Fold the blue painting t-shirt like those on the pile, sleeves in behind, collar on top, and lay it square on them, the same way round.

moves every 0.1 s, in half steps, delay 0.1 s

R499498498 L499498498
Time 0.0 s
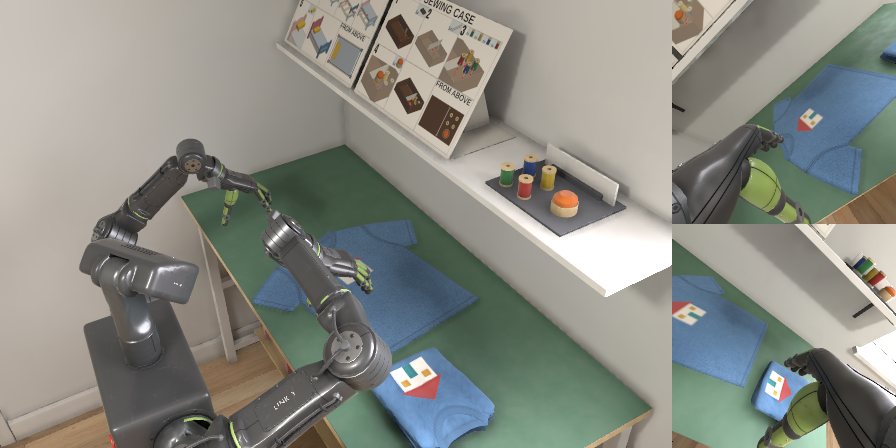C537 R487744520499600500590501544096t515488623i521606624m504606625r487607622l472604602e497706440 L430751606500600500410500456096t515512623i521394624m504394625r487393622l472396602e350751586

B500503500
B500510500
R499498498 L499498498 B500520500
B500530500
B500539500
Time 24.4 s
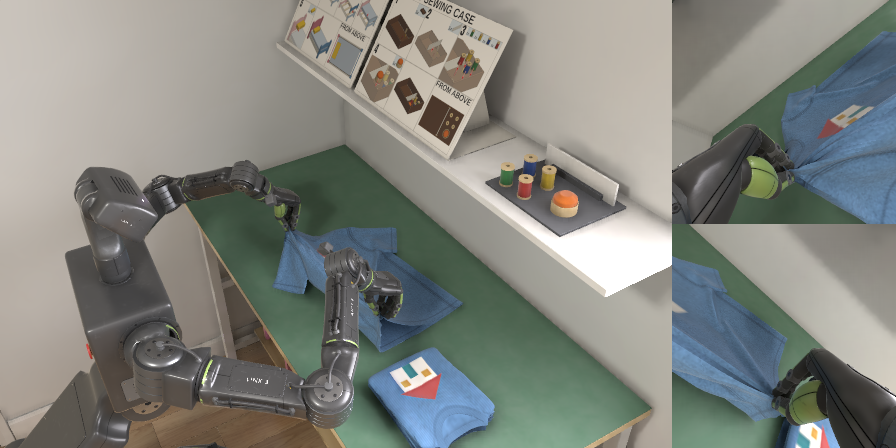C537 R510783547500600500583500556000t516536625i522548625m507548625r488547622l473549609e482753459 L452782634500600500417500444000t515461624i521447626m504449626r488453621l473451609e365762647

hold
hold
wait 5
R490476494501502498500 L497474498501502498500
R481456489502504497500 L494454499502504497500
R477446488502506497500 L491444499502504497500
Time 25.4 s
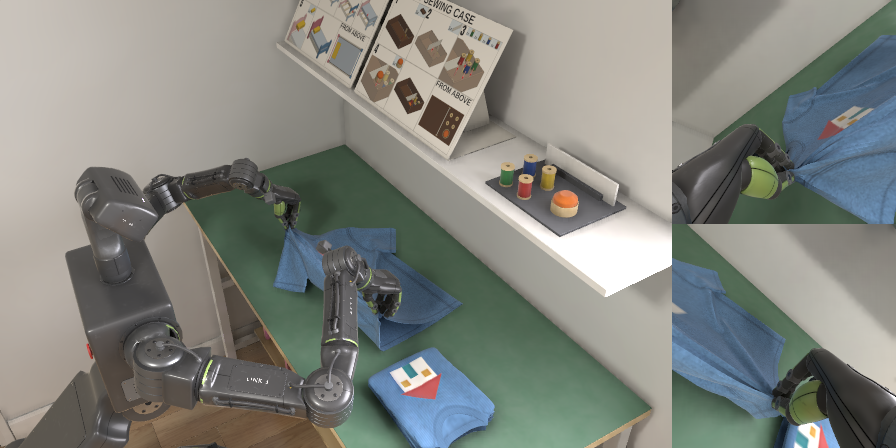C537 R509780546501600500583499555000t516536625i522548625m507548625r488547622l473549609e482753459 L452779634501600500416501445000t515461624i521447626m504449626r488453621l473451609e365761647

R478446489501506498500 L491446499501504498500
R478448489501504498500 L494448499501504498500
R478448489501504498500e502470501 L494448499501504498500
R478448489501504498500e502468501 L492448498501506498500
R478448489502504497500 L492446498502506497500e505476503
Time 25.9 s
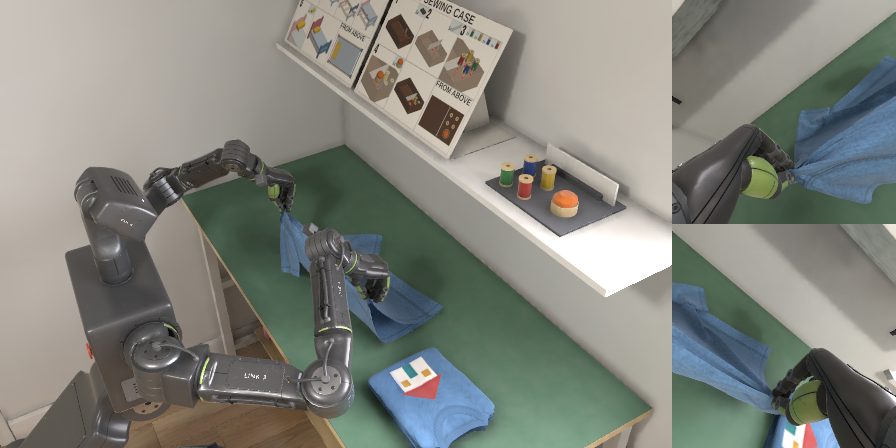C537 R503766544503600501586497551000t516536625i522548625m507548625r488547622l473549609e482746459 L450765634503600501414503448000t515461624i521447626m504449626r488453621l473451609e367756648

R478448489502504497500 L492446498504504498500
R478446489501504498500 L492448498504504498500
R477448491501506498500 L495448497502504497500
R477450491501506498500 L494448499501504498500
R477448491502504497500 L492446498501504498500
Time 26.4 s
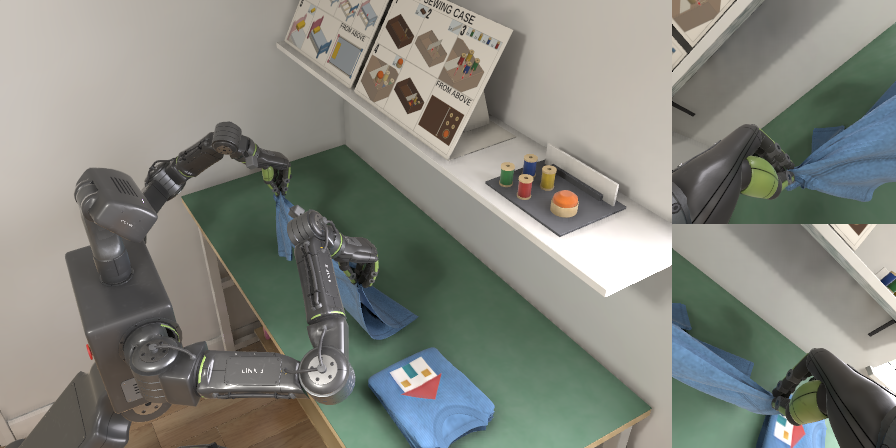C537 R498752542506600503588494547000t516536625i522548625m507548625r488547622l473549609e482739460 L448751634506600503412506452000t515461624i521447626m504449626r488453621l473451609e369750648

R478446489502504497500e495454501 L492446498502506497500
R477448488501504498500e492448493 L492448498502506497500e502470504
R477448488501504498500e488444493 L492448498501504498500e500462504
R478448489501504498500e487444495 L494448499502504497500e502466497
R480446490502504497500e485446493 L495446497502504497500e502466497
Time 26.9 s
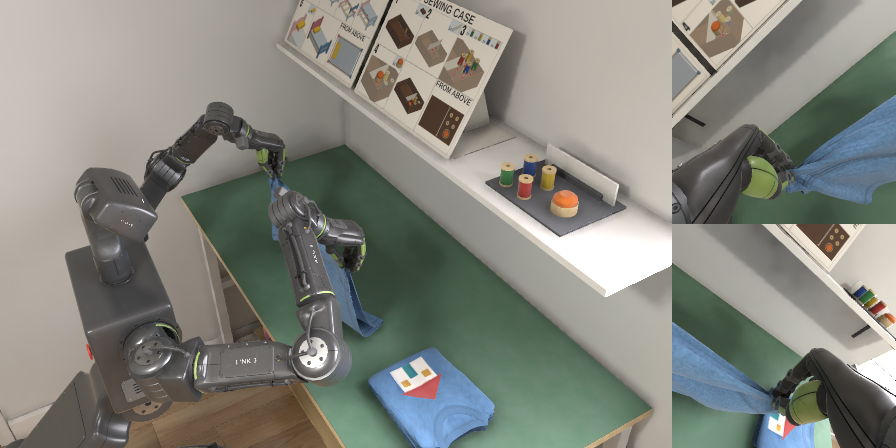C537 R492738540508600504590491543000t516536625i522548625m507548625r488547622l473549609e481727460 L447737634508600504410509456000t515461624i521447626m504449626r488453621l473451609e371743648

R477448491502504497500e483446494 L495446497502504497500e499464497
R477450491502506497500e480446495 L493448496502504497500e502468497
R478448489e478446494 L493448496501506498500e502468497
R478448489501504498500e476448493 L492448498501506498500e499464495
R480452490501504498500e475452495 L494452499502504497500e499470495
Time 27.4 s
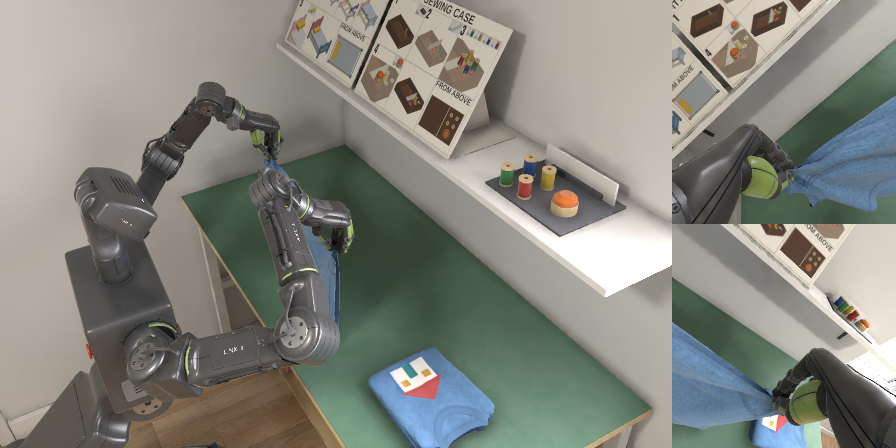C537 R487725538511599505591488539000t516536625i522548625m507548625r488547622l473549609e476712458 L445724634511599505409512461000t515461624i521447626m504449626r488453621l473451609e371733647

R482460491502504497500e475458495 L495458497e499474495
R487470495e481468493 L496470495501502498500e495478497
R491482495e486478496 L497482498e494484499
R496492495 L498492499
hold
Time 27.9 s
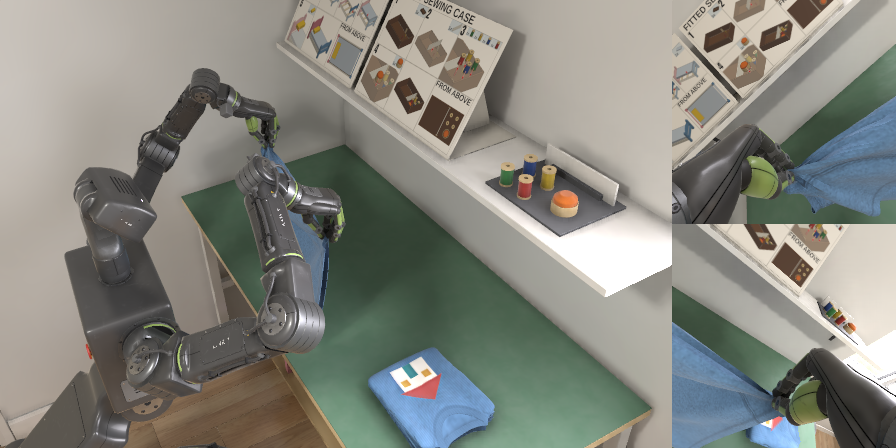C537 R483717537513599505592486537000t516536625i522548625m507548625r488547622l473549609e470702456 L445716634513599506408514463000t515461624i521447626m504449626r488453621l473451609e370726646

hold
hold
hold
hold
hold
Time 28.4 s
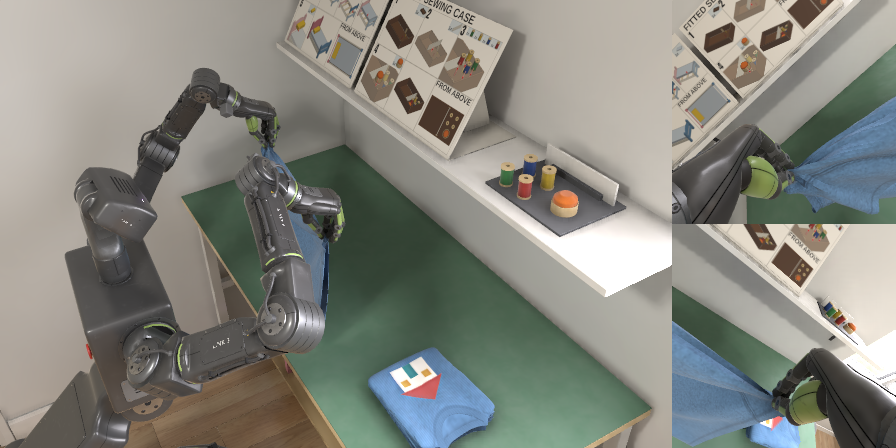C537 R483717537513599505592486537000t516536625i522548625m507548625r488547622l473549609e470702455 L445716634513599506408514463000t515461624i521447626m504449626r488453621l473451609e370726646

hold
R498498496500502500500
hold
hold
hold
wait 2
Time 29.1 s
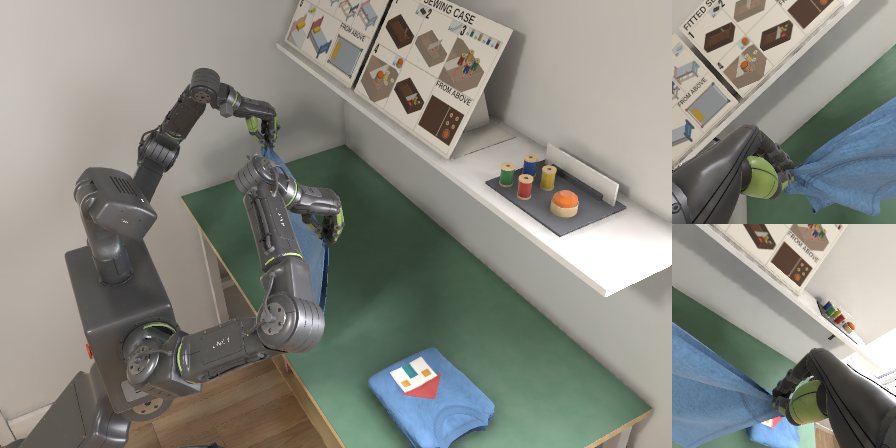C537 R483717536513599505592486536000t516536625i522548625m507548625r488547622l473549609e470702456 L445716634513599506408514463000t515461624i521447626m504449626r488453621l473451609e370726646

hold
hold
hold
hold
hold
hold
R499498497
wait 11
R498484496500500496500 L498482496499500497500
R495470497501500494500 L496468495501500494500
R493462496504500493500 L494462494504500493500
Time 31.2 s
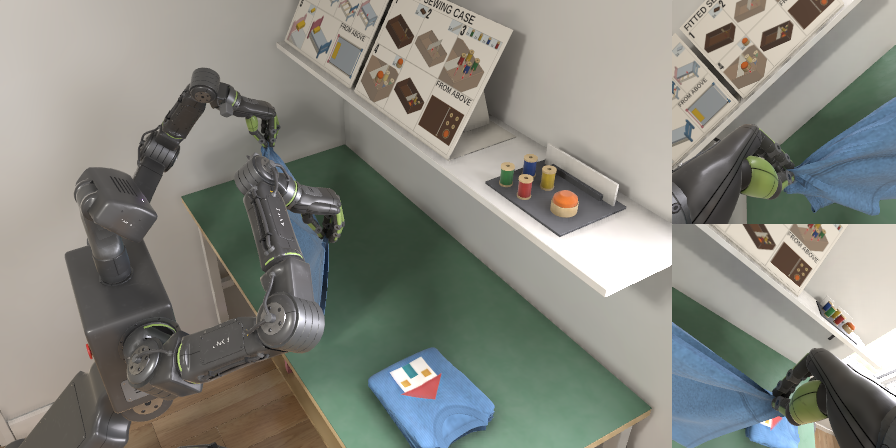C537 R483716536514599505592485536000t516536625i522548625m507548625r488547622l473549609e469701456 L445715634513599505408514463000t515461624i521447626m504449626r488453621l473451609e371726646

R493464496504500493500 L494462494504500493500
R494464494501500494500 L496462495504500493500
R496464495501500494500e481478496 L495464497501500494500
R496468495503500495500e478476489 L495468497501500494500
R495472497503500495500e482480491 L495472497503500495500
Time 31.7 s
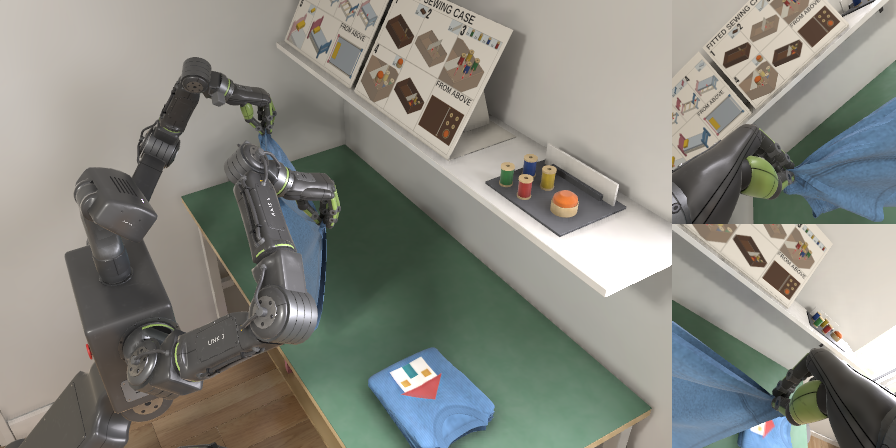C537 R482706536520598507591479536000t516536625i522548625m507548625r488547622l473549609e466697456 L444705633519598508409521463000t515461624i521447626m504449626r488453621l473451609e372722645

R498480496 L498478496
R498488496502500497500 L499486497501500498500
R499494497
hold
hold
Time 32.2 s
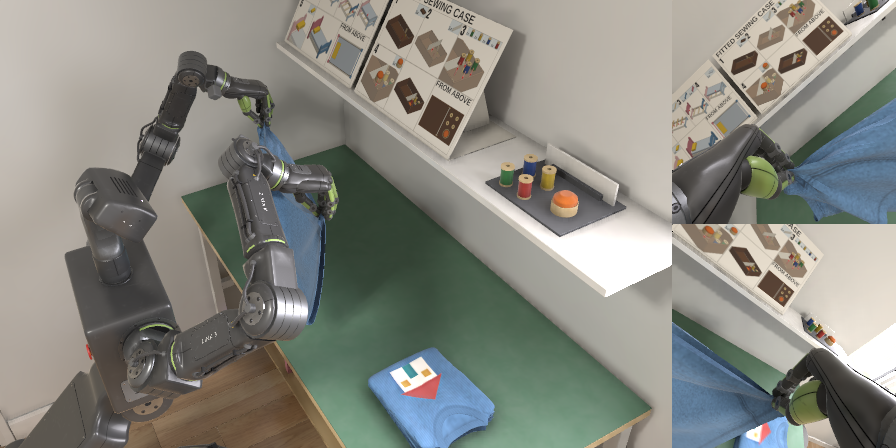C537 R482702536523597509590476536000t516536625i522548625m507548625r488547622l473549609e464694455 L444701633522597509410524463000t515461624i521447626m504449626r488453621l473451609e373720644

hold
hold
hold
B499500500
B491503500
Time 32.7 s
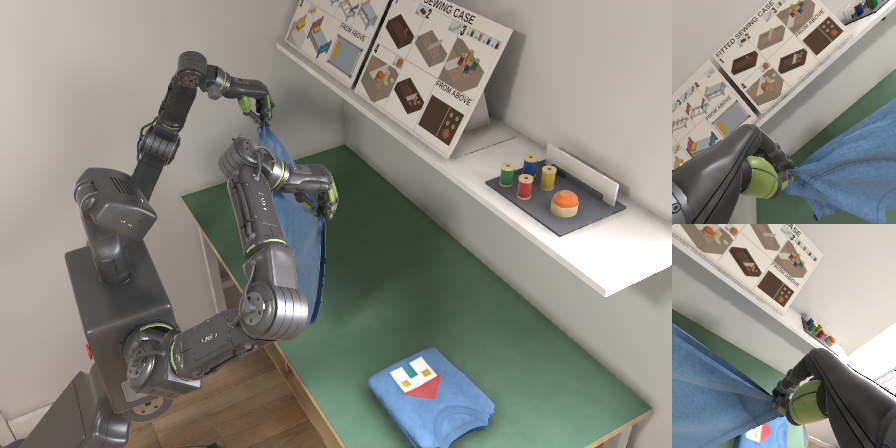C537 R482702536523597509590476536000t516536625i522548625m507548625r488547622l473549609e464694455 L444701633522597509410524463000t515461624i521447626m504449626r488453621l473451609e373720644

B478507500
B464510500
R481490496 B453513500
B446516501
B444517501
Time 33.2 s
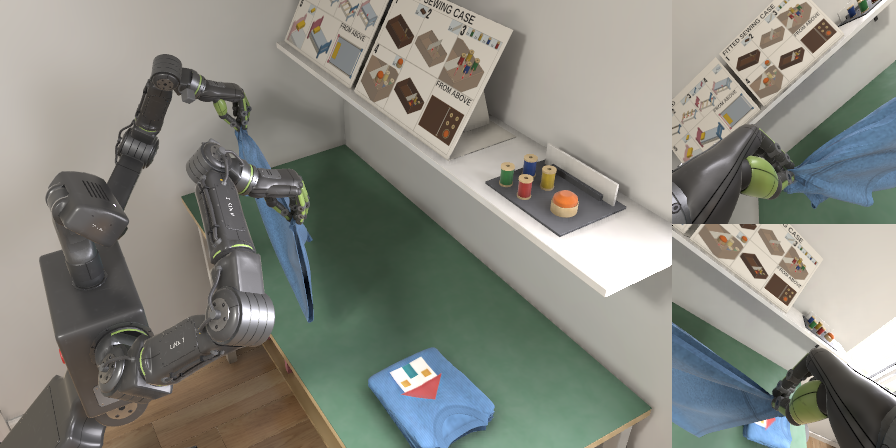C537 R464702532523597509590476535000t516536625i522548625m507548625r488547622l473549609e449693452 L426701630522597509410524463000t515461624i521447626m504449626r488453621l473451609e358720642

B448516500
B454514500
R510502499499500502500 B465510500
B478506500
hold
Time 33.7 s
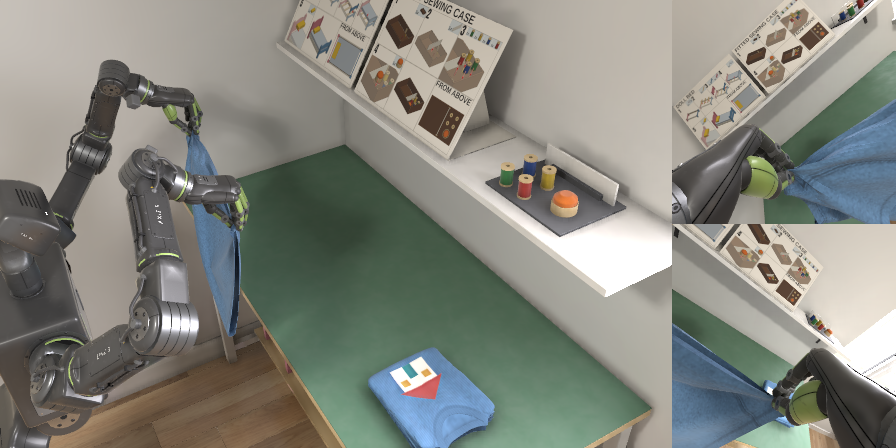C537 R438701529523597509590476536000t516536625i522548625m507548625r488547622l473549609e422694448 L399700626523597509410524463000t515461624i521447626m504449626r488453621l473451609e331720637

hold
hold
hold
hold
L489494496
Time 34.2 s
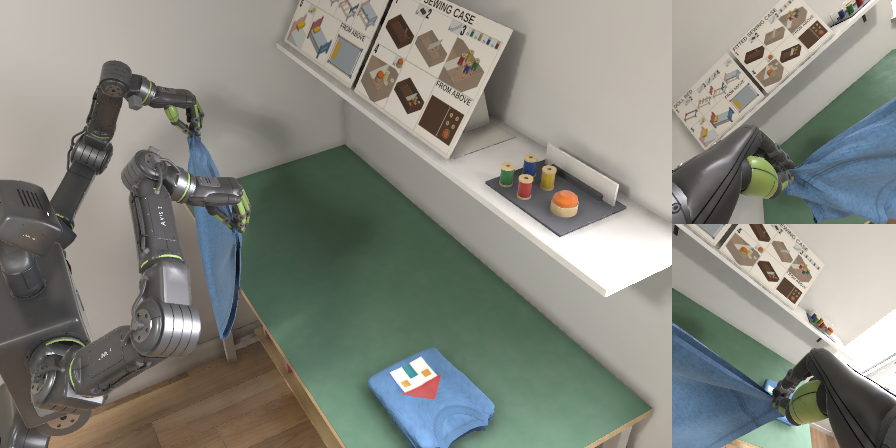C537 R439702529522597509590476536000t516536625i522548625m507548625r488547622l473549609e420694448 L401701626522597509410524463000t515461624i521447626m504449626r488453621l473451609e329720637

hold
hold
hold
hold
R501522498499498502500 L495522497499500502500e480506507
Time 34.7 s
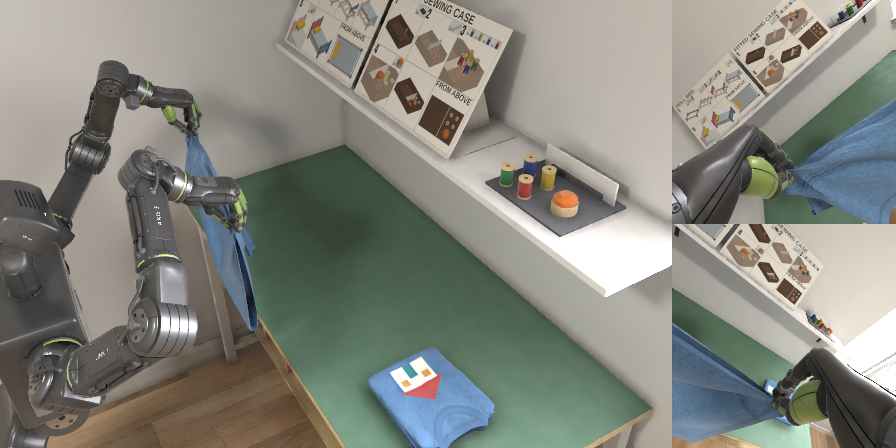C537 R438702529522597509590476536000t516536625i522548625m507548625r488547622l473549609e420694448 L400701626522597509410524463000t515461624i521447626m504449626r488453621l473451609e328720637

R503546499500496504500 L491546495497498505500e468516511
R505558499499496506500 L491556495499498506500e472524511
R505558499498498508500 L494554494499498506500e480526509
R505556499498498508500 L494554494496496507500e480526509
R505556499497496505500 L493556496496496507500
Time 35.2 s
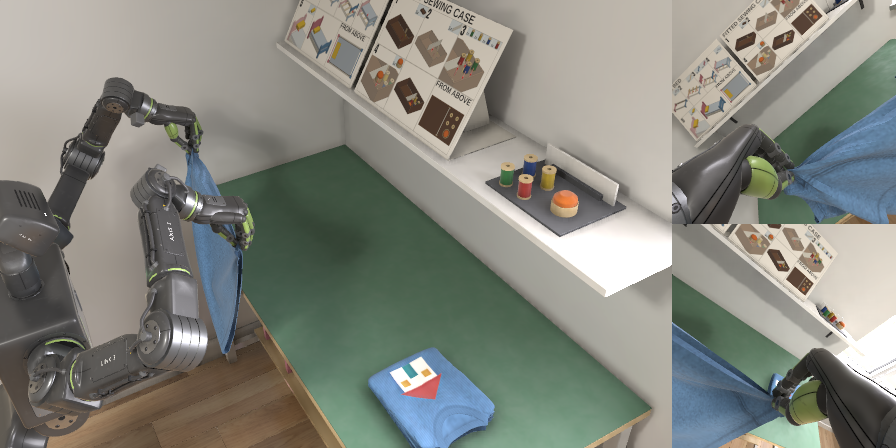C537 R439715529517598508590481538000t516536625i522548625m507548625r488547622l473549609e423699446 L398714625517598508410519461000t515461624i521447626m504449626r488453621l473451609e323724639

R503556499497496505500 L493556496498498508500
R503556499498498508500 L493554496499498506500
R505556499498498508500 L494554494497498505500
R505554499497496505500 L494556494496496507500
R503554499497496505500 L492556493496496507500
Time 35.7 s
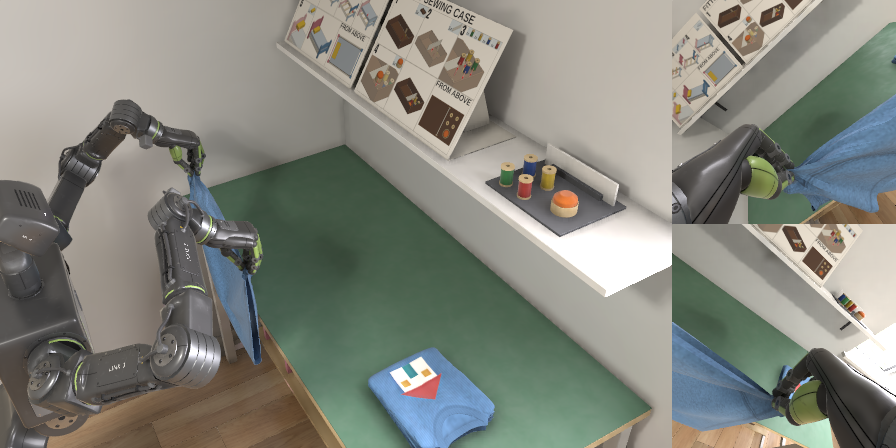C537 R441731529511599505590488542000t516536625i522548625m507548625r488547622l473549609e428707444 L397730625511599505410512458000t515461624i521447626m504449626r488453621l473451609e317731641

R503556499498498508500e508520495 L491554495497498505500
R504556500496498507500 L493554496499498506500
R504554500497496505500 L493554496498496508500
R504556500499496506500 L494554494496496507500
R504554500499496506500 L496554495496498507500
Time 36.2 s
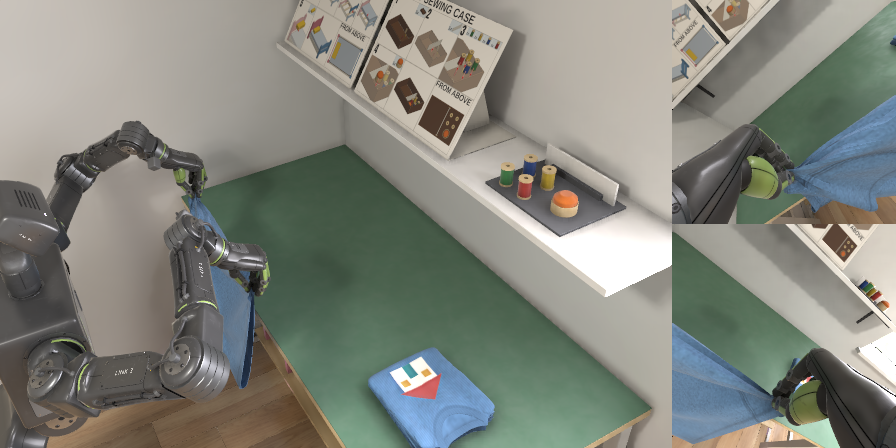C537 R442747530505600502589495545000t516536625i522548625m507548625r488547622l473549609e430713443 L395746624505600502411505455000t515461624i521447626m504449626r488453621l473451609e313737642

R503548499497498505500 L496548495497498505500e484506500
R503542499497498505500 L493540496498498503500e484506500
R501530498 L493528496498498503500
R501518498 L498518496
R501506498500500500500 L499506497
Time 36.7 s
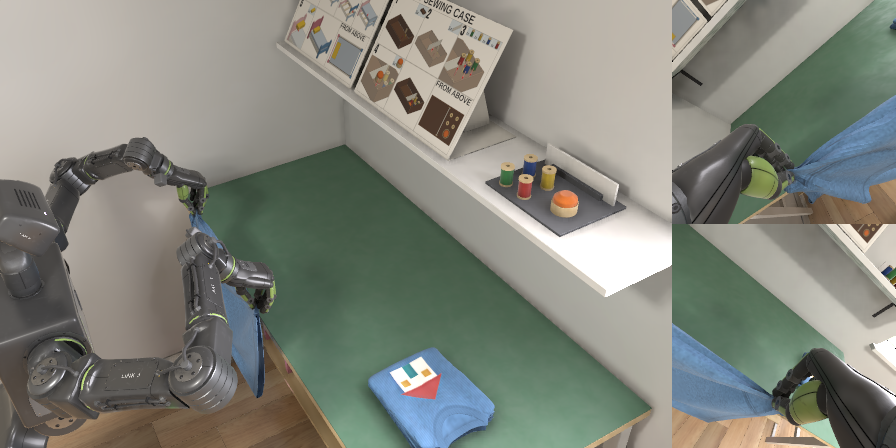C537 R443759530500600500588500547000t516536625i522548625m507548625r488547622l473549609e433719443 L394758623500600500412500453000t515461624i521447626m504449626r488453621l473451609e309740642

hold
hold
hold
hold
hold
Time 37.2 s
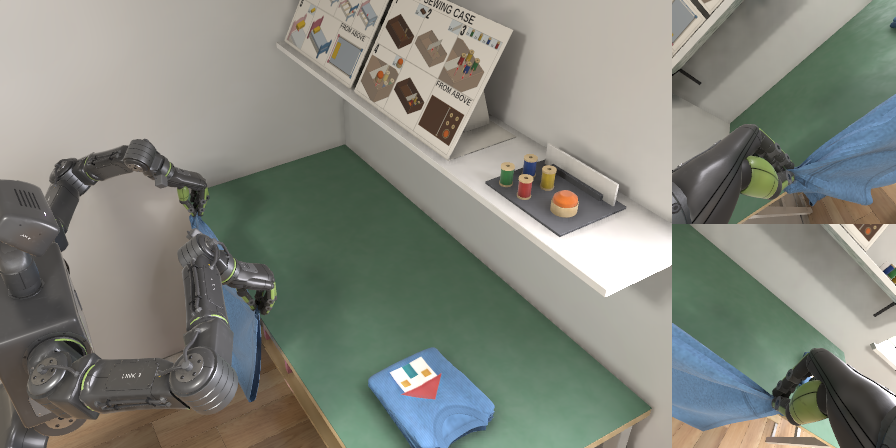C537 R443759530500600500589500547000t516536625i522548625m507548625r488547622l473549609e433720443 L394758623500600500412500453000t515461624i521447626m504449626r488453621l473451609e309741642

hold
hold
hold
hold
hold
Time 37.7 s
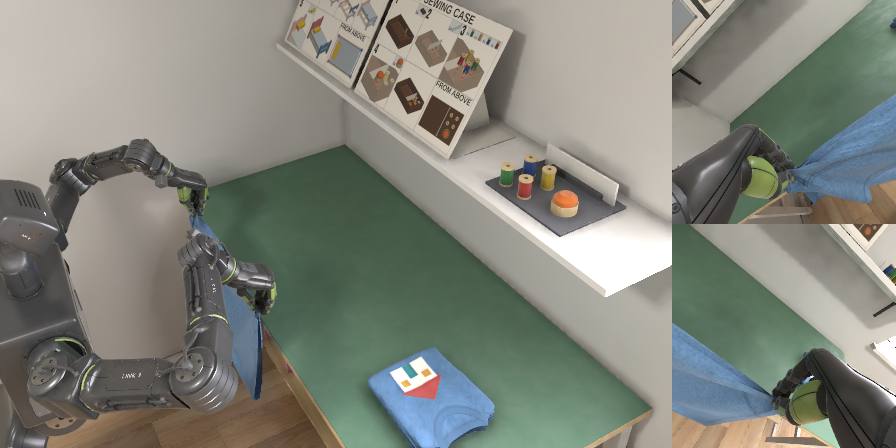C537 R443759530500600500589500547000t516536625i522548625m507548625r488547622l473549609e433720443 L394758623500600500412500453000t515461624i521447626m504449626r488453621l473451609e309741642

hold
hold
hold
hold
hold
hold
